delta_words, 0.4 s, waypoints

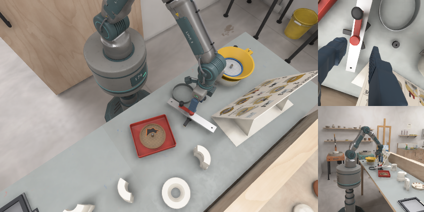R 186 786 422, 1 100 1, 60 -1 80, 48. Base. Camera 928, 0 90 45, 100 0 0

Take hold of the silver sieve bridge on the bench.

R left 13 down 3 near 17 tipaway 0 B500500500
